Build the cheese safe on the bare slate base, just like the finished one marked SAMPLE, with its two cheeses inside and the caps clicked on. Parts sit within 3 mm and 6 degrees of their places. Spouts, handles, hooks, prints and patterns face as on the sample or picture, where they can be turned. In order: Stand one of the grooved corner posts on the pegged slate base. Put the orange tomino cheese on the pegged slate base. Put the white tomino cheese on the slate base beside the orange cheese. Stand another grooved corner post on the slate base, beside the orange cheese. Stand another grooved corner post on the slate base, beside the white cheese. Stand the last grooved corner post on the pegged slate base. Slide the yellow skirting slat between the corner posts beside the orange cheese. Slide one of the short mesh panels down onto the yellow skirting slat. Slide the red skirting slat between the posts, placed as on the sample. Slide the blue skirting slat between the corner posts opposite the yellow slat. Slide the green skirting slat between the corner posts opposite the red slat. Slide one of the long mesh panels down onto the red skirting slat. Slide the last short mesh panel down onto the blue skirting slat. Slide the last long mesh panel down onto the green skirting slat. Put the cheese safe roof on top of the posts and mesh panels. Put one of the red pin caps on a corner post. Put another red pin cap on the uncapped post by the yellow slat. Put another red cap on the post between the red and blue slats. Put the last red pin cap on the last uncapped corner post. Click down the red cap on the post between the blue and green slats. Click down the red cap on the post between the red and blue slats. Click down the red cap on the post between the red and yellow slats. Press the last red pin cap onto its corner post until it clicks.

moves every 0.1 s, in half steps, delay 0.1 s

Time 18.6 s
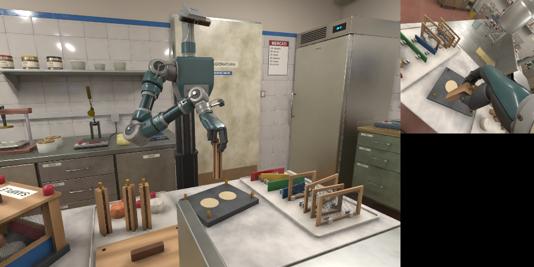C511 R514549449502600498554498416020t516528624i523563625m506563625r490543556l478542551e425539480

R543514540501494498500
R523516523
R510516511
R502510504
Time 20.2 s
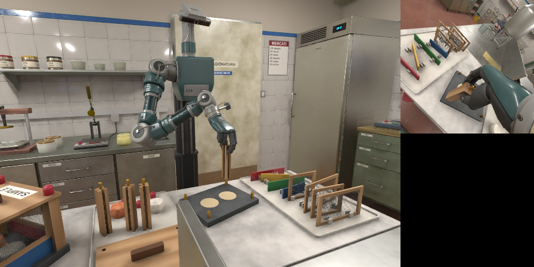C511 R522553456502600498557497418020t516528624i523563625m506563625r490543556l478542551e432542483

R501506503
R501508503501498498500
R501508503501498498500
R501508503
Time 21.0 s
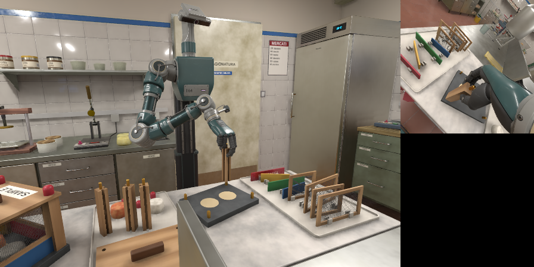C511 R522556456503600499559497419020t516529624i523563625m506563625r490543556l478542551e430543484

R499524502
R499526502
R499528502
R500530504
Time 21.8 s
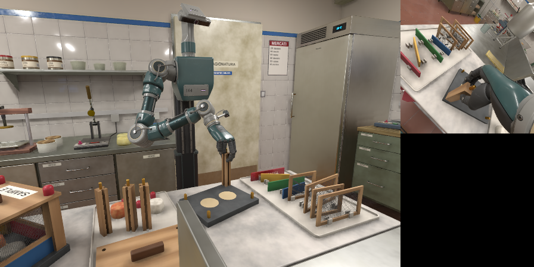C511 R521562456504600498559497419020t516529624i523563625m506563625r490543556l478542551e428543486

R501506503
R502498504
R505496503
hold
hold
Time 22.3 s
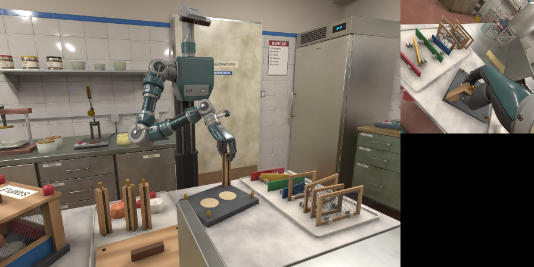C511 R522561456503600499559498419020t516528624i523563625m506563625r490543556l478542551e429544486

hold
R501500503t501518495i499490497m500491497
Rt500499500i500499500m500499500
Ri500501500m500501500
Rt500499500i500502500m500502500
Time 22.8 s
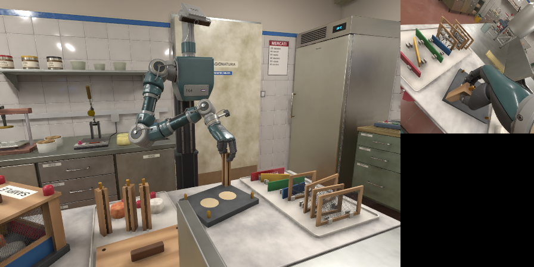C511 R522561456503600499559497419023t515526624i524564626m506563626r490543556l478542551e428544486

Rt500499500i500502500
Rt500498500i500503500m500503500
Rt500495500i500506500m500506500r500499504l500499503
Rt500496500
Rt500498500r500498507l501498506
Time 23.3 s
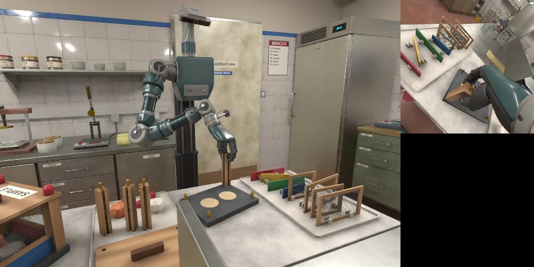C511 R522561456503600499559497419032t515522624i524569626m506569626r490542558l478541552e428544486

Rt500501500l500499503
R502498504r500501503l500500503
R502486504r500500502l500500502
R502468504r500500502
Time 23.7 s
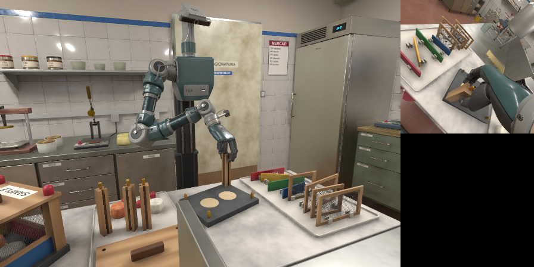C511 R522561456503600499559498419034t515522624i524571626m506571626r490541563l478540557e428544486

R502450501r500499503
R502436501r500500501l501500501
R502434501r500499501e525486466
R502442504
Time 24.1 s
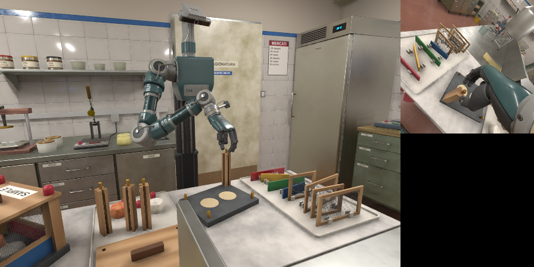C511 R522550456503600499559497419034t515522624i524571626m506571626r490541566l478540558e432542483

R501456503l500499501
R501472503
R501486503
hold
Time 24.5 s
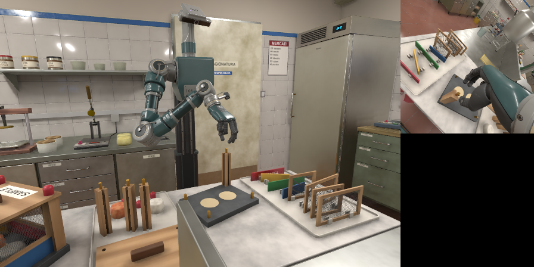C511 R522542456503600499559497419034t515522624i524571626m506571626r490540566l478539559e436540478

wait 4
R502502504
hold
hold
R502500501
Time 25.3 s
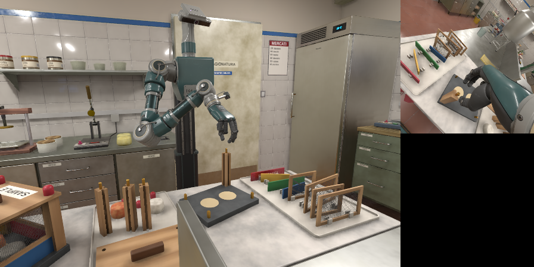C511 R522541456503600499559497419034t515522624i524571626m506571626r490540566l478539559e437540478

hold
B500500501
B499499506
B496497516
B493494528
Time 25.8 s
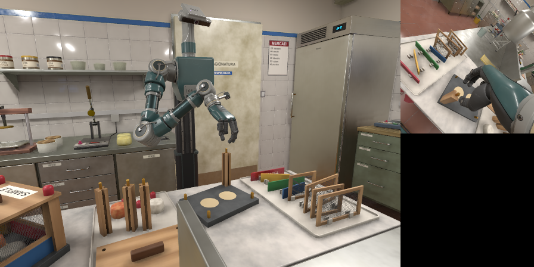C511 R522542456503600499559497419034t515522624i524571626m506571626r490540566l478539559e437540478

B491492539
B489490548
B487489557
B486488565
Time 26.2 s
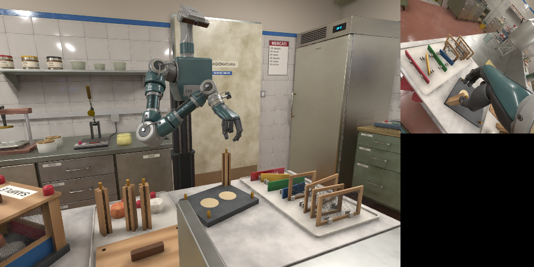C511 R528541464503600499568497426034t515522624i524571626m506571626r490540566l478539559e441540476

B485486571
B484485575
B483484577
B483484578
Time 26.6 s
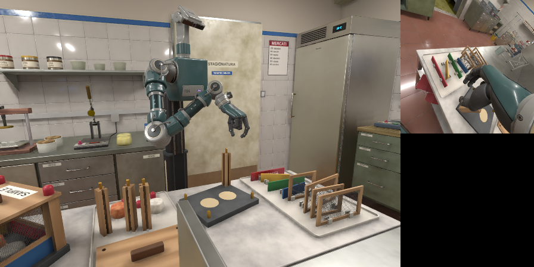C511 R538542480503600500581497442034t515522624i524571626m506571626r490540566l478539559e450540474

B483484578
B484485576
B485486572
B486487566
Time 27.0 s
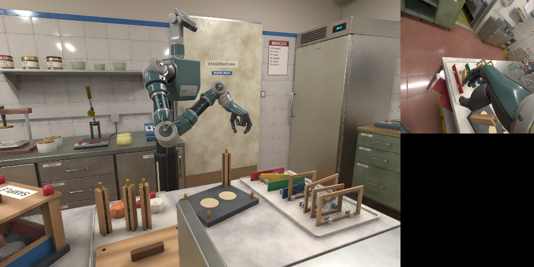C511 R544542500503600501593497462034t515522624i524571626m506571626r490540566l478539559e460540474

B487489558
B489491549
B491492540
B494494530
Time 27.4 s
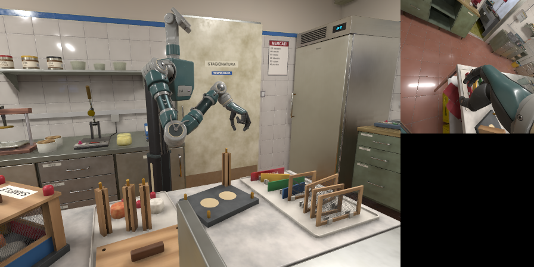C511 R545542517503600501598497480034t515522624i524571626m506571626r490540566l478539559e468540476

B496497519
hold
hold
hold
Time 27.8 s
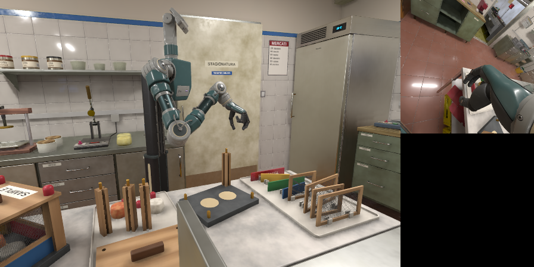C511 R545542522503600501599497486034t515522624i524571626m506571626r490540566l478539559e471540477

hold
hold
R489496491t500494501i500505500m500506500
R481494477t500489501i500511500m500512500
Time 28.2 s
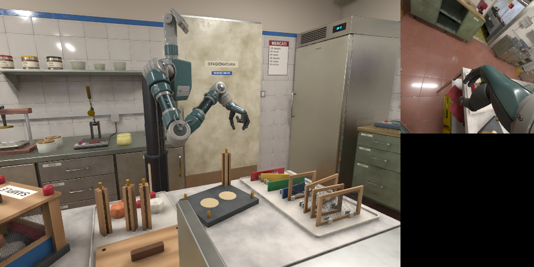C511 R545542522503600501599497486034t515522624i524571626m506571626r490540566l478539559e470540477

R468498457t500484500i500516500m500516500
R456504441500502500500t500487500i500513500m500513500
R447510428500504500500
R441512420500506500500
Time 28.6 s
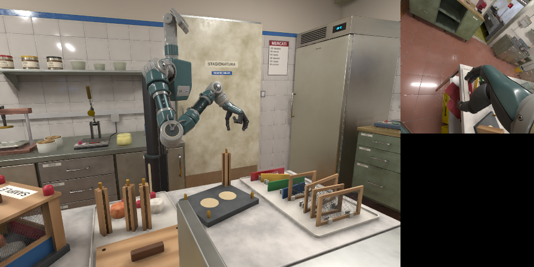C511 R539541513503600501599497485064t515508625i524587626m506587626r490540566l478539559e461539470

R438514418499506502500
R437516420499506502500
R437518420500506500500
R434518420500506500500
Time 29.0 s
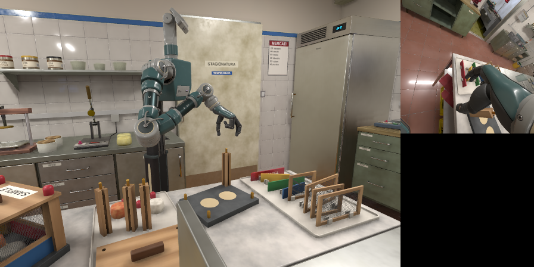C511 R526545495502600501598498481070t515504625i524589626m506589626r490540566l478539559e438533458

R433518422499508502500
R433518425499508502500
R442516434497506501500e403390467
R450514447498504499500e428382468
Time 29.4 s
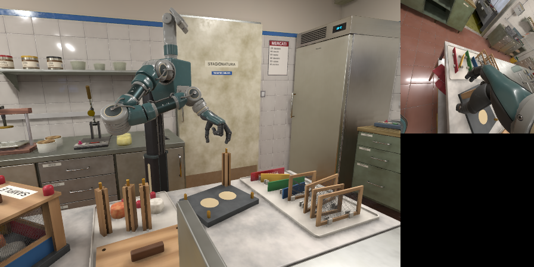C511 R512549477502600501597498476070t515504625i524589626m506589626r490540566l478539559e412516450

R455512454500504500500e444382473
R458510461e449416495
R461510465499502502500e443472524
R459512463499504502500e435508545
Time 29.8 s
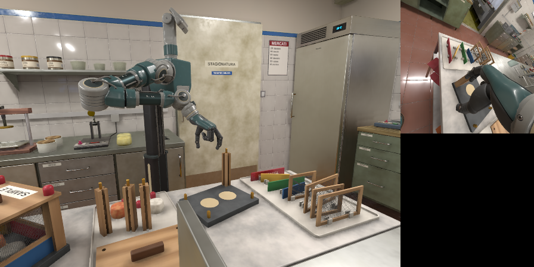C511 R502551466502600501596498473070t515504625i524589626m506589626r490540566l478539559e399494445

R450514458500506500500
R436518447499506502500e422524579
R423520437497506501500e423538601
R418520434497508501500e432544608
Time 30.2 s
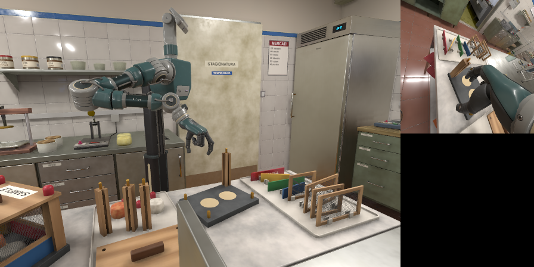C511 R493554458502600501596498471070t515504625i524589626m506589626r490540566l478539559e385497457

R416522438499508502500e450542603
R417524440499506502500e466544594
R417524440499506502500e482548587
R416524442499506502500e495552581
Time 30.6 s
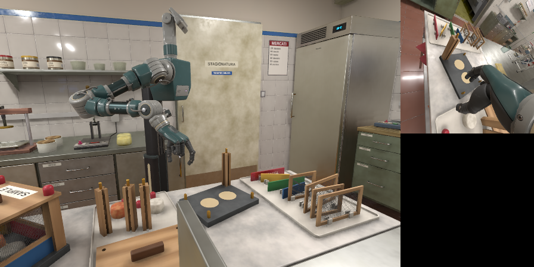C511 R473559442502600500594499465070t515504625i524589626m506589626r490540566l478539559e373506479

R415524447499506502500e507554570
R414526448499506502500e512546554
R416528449499506502500e514536539
R415528451499506502500e508516521
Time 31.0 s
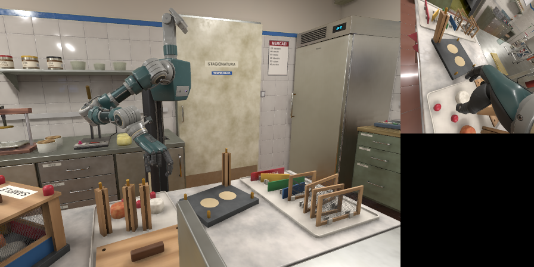C511 R454565429501600500592499460070t515504625i524589626m506589626r490540566l478539559e373517495

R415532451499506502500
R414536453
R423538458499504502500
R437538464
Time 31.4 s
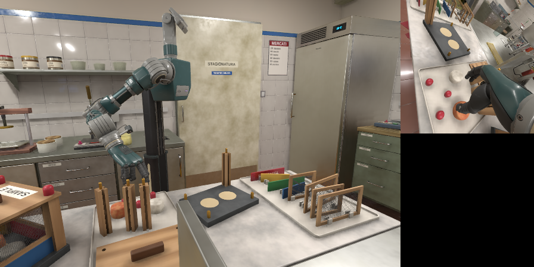C511 R435572418501600500590499457070t515504625i524589626m506589626r490540566l478539559e374519498

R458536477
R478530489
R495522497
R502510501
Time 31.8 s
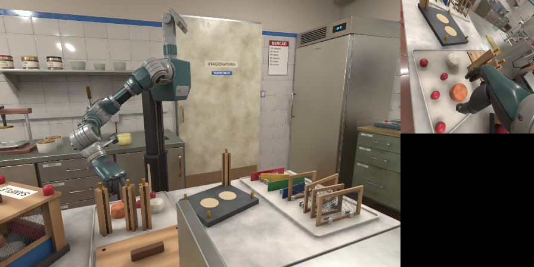C511 R425580412501600500590499456070t515504625i524589626m506589626r490540566l478539559e375520497

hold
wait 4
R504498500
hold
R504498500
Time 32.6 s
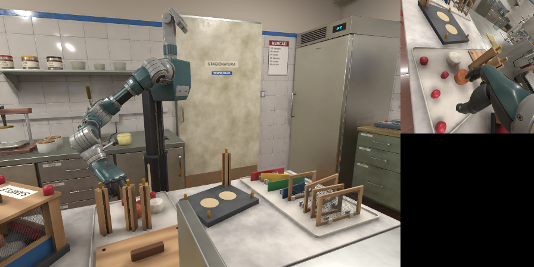C511 R425581412500600499590499456070t515504625i524589626m506589626r490540566l478539559e376521497

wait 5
R513496498499500497500
R526494495498500492500
R540492492494500487500
R546494490491502483500
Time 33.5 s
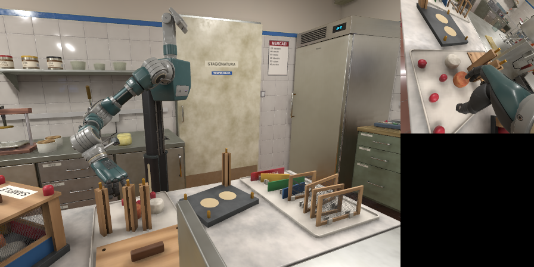C511 R428580411503600499590496456070t515504625i524589626m506589626r490540566l478539559e377522496

R546494490491502483500
R539498493492500486500
R526504495
R513508498
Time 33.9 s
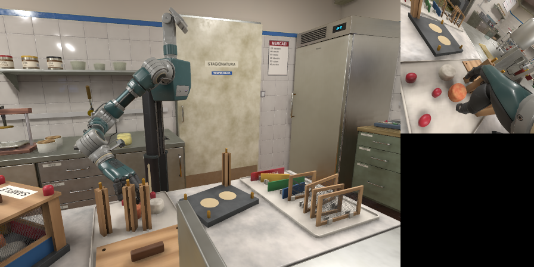C511 R437579409515599493588484456070t515504625i524589626m506589626r490540566l478539559e381527497

hold
hold
hold
R502514501
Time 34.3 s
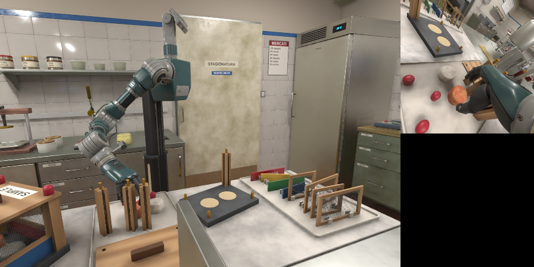C511 R438580408516598492588483456070t515504625i524589626m506589626r490540566l478539559e382527497

R502528501
R502536501
R502536501
R501530503
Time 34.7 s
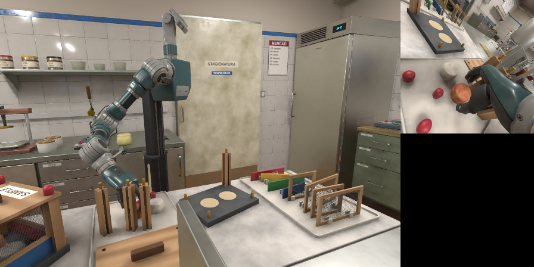C511 R438586408516598492588483456070t515504625i524589626m506589626r490540566l478539559e383529497

R501520503
hold
R503502502
Ri500499500m500497500
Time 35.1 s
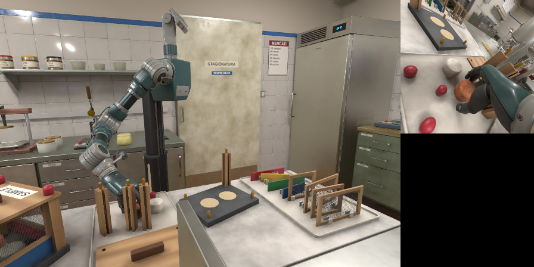C511 R438590408516598492588483456070t515504625i524589626m506589626r490540566l478539559e385531497

Rt500503500i500497500m500495500
hold
Ri500496500m500495500
Rt500503500i500496500m500495500
Ri500496500m500495500
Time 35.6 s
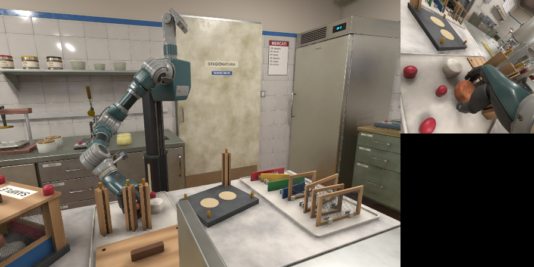C511 R438590408516598492588483456063t515507625i524586626m506584626r490540566l478539559e385531497

Rt500503500i500496500m500494500
Rt500503500i500495500m500494500
Rm500494500
Rt500503500i500495500m500497500
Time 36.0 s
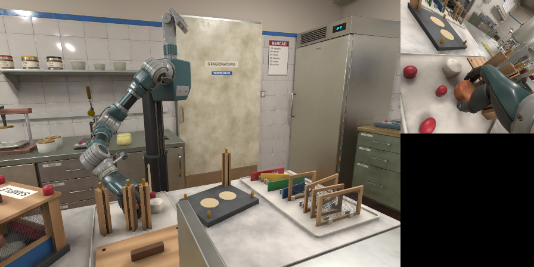C511 R438590408516598492588483456054t515510625i524581626m506577626r490540566l478539559e385531497

Rt500499500i500495500m500500499
Ri500494499
Ri500499500m500499500
Rt500506500i500498500m500496500r500500499l501500499
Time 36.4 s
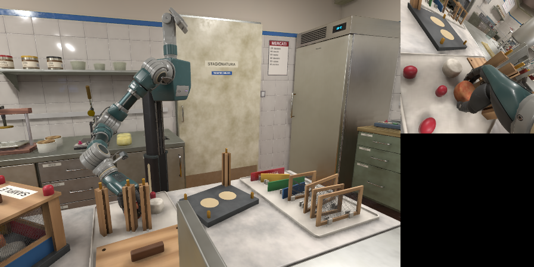C511 R438590408516598492588483456052t515509625i524575626m506576625r490540566l478539559e385531497

R502496501t500509499m500495499r500500497l501500497
R502486501i499497499
R502472501t500509499i499495499m500495499r500500497l501500497
R502458501r500500497l501501497
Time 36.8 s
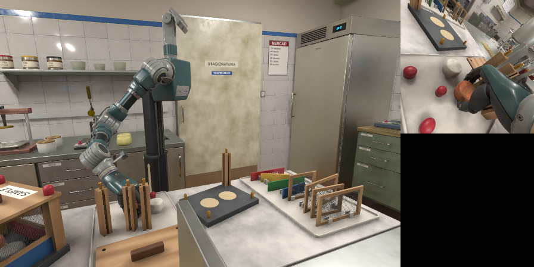C511 R438589408516598492588483456050t515511624i524575626m506575625r490540564l479539557e385531497

R502450501t500508500
R501460503r500500497l500501498
R501474503
R502486501
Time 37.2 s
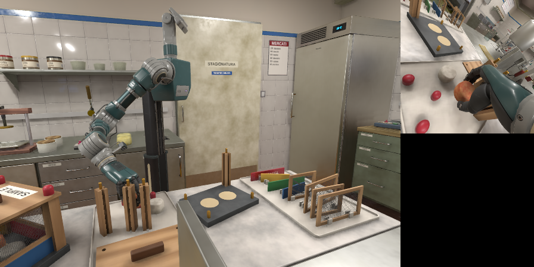C511 R438580409515598492588483456049t515511625i523574625m506574625r490540561l479540554e382528497

Ri500497500r500501498l500501499
hold
hold
R506484506r500502499
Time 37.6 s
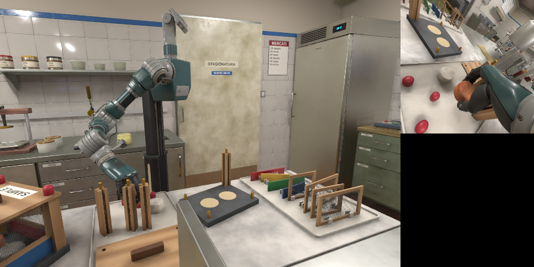C511 R438579408516598492588483456049t515511625i524574626m506574626r490540558l479541553e381527497

R513470513
R532462529
R553466544
R571474557
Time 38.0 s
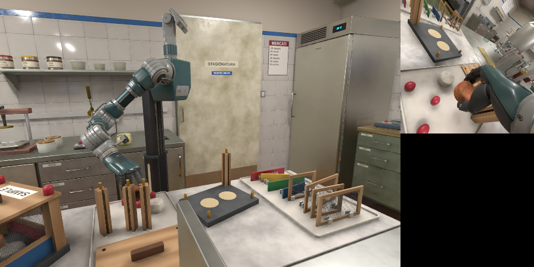C511 R441574411516598492588483456049t515511625i524574626m506574626r490542558l479541553e380526498

R585484561
R593492554
R599498546
R602502532
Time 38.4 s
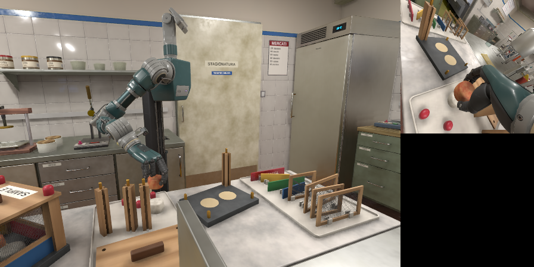C511 R458570423515599492588483456049t515511625i524574626m506574626r490542558l479541553e381528502

R606506518
R608508500
R608512488e578544456
R601520479
